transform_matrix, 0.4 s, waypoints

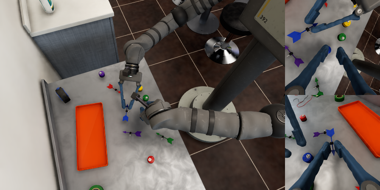R 731 -55 65, 48 68 -56, 83 -55 5, 10. L 659 1 91, -8 -48 -87, -95 -22 21, 22. Camera 828 273 884, -21 -38 -90, -89 45 1
right matrix: 0.269 0.834 0.482 0.731 0.491 -0.549 0.676 -0.055 0.829 0.055 -0.557 0.065; gripper: 0.010
left matrix: 0.295 -0.952 -0.078 0.659 -0.847 -0.223 -0.483 0.001 0.443 0.209 -0.872 0.091; gripper: 0.022

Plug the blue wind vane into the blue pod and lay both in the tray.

right matrix: -0.123 0.949 0.291 0.699 0.375 -0.227 0.899 -0.045 0.919 0.220 -0.328 0.114; gripper: 0.008
left matrix: 0.697 -0.698 -0.163 0.654 -0.628 -0.485 -0.609 0.026 0.346 0.527 -0.776 0.158
